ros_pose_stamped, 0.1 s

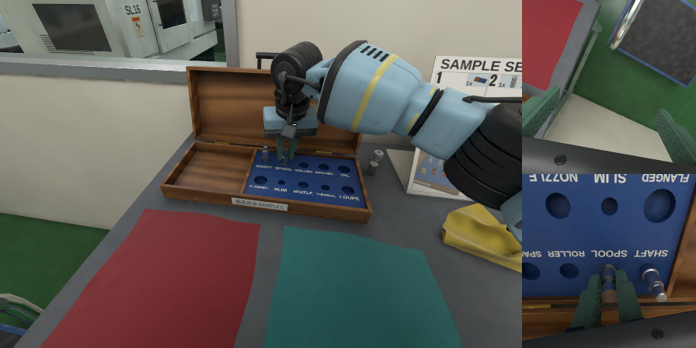R 681 -107 62, 16 -1 -99, 2 100 0, 17. L 461 381 249, 0 0 -100, 0 100 0, 110. Base. Head -5 40. Camera 242 -7 372, 76 -7 -64, -9 -100 0
right_pose: {position: {x: 0.6806, y: -0.1067, z: 0.0616}, orientation: {x: 0.010, y: 0.997, z: -0.002, w: 0.082}}
right_gripper: {position: 0.0168}
left_pose: {position: {x: 0.4609, y: 0.3814, z: 0.2488}, orientation: {x: 0.000, y: 1.000, z: 0.000, w: 0.000}}
left_gripper: {position: 0.1100}
base: {forward: 0.0000, left: 0.0000, turn_left: 0.000}
head: {pan: -0.087, tilt: 0.698}

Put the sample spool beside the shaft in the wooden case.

right_pose: {position: {x: 0.6807, y: -0.1067, z: 0.0606}, orientation: {x: 0.010, y: 0.997, z: -0.002, w: 0.081}}
right_gripper: {position: 0.0288}
left_pose: {position: {x: 0.4610, y: 0.3814, z: 0.2487}, orientation: {x: 0.000, y: 1.000, z: 0.000, w: 0.000}}
base: {forward: -0.0001, left: -0.0002, turn_left: 0.000}
head: {pan: -0.084, tilt: 0.697}
